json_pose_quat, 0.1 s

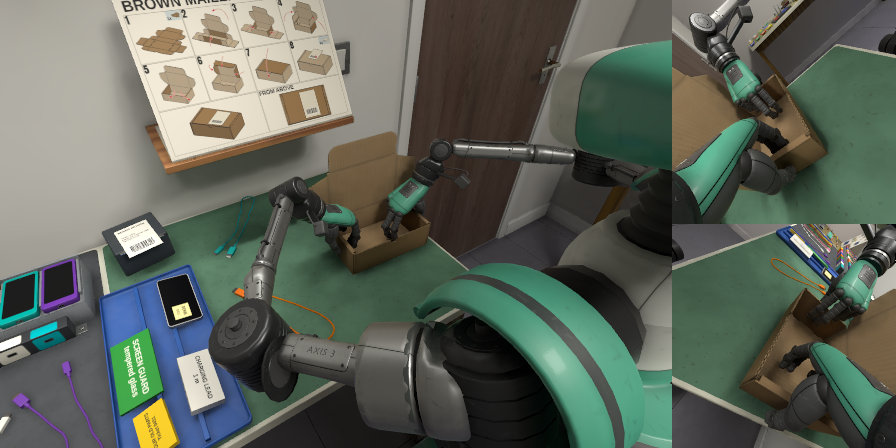R 506 -94 871, 0 -10 -99, 5 99 -10, 64, tips 15 6 124, 24 84 125, 7 87 125, -10 40 66, -21 39 60. L 519 90 890, 0 -6 -100, 5 100 -6, 12, tips 16 -34 124, 24 -60 125, 6 -60 125, -10 -43 56, -22 -42 51. Base. Camera -32 432 1502, 66 -39 -64, -52 -86 -2
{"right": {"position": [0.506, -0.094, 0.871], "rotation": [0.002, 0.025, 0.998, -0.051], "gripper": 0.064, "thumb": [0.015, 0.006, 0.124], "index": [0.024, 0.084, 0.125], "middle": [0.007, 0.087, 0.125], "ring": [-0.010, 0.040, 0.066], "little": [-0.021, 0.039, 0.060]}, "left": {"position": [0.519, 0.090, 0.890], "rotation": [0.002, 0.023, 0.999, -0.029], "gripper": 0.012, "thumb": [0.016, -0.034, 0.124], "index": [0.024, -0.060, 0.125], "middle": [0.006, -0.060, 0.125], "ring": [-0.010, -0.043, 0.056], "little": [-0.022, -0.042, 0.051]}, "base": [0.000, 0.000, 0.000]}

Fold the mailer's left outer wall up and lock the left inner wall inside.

{"right": {"position": [0.506, -0.097, 0.863], "rotation": [0.000, 0.024, 0.998, -0.063], "gripper": 0.066, "index": [0.024, 0.085, 0.126], "middle": [0.007, 0.089, 0.126], "little": [-0.022, 0.039, 0.059]}, "left": {"position": [0.519, 0.090, 0.892], "rotation": [-0.003, 0.023, 1.000, -0.007], "gripper": 0.000, "thumb": [0.016, -0.039, 0.123], "index": [0.024, -0.058, 0.124], "middle": [0.006, -0.057, 0.124], "ring": [-0.010, -0.042, 0.057], "little": [-0.021, -0.042, 0.052]}}
